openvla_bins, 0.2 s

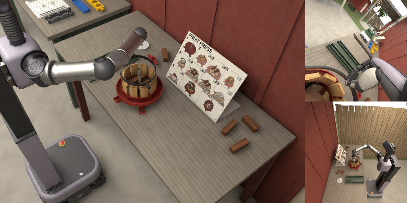R -126 -245 1538, 1 65 76, -59 -61 53, 16, tips 15 20 105, 12 59 104, 5 38 53, -8 36 47. Base. Camera 1245, 0 -64 -77

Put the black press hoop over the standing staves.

128 129 128 128 128 128 1 128 128 128 128 128 128 128 128 128 128 128 128 128 128 128
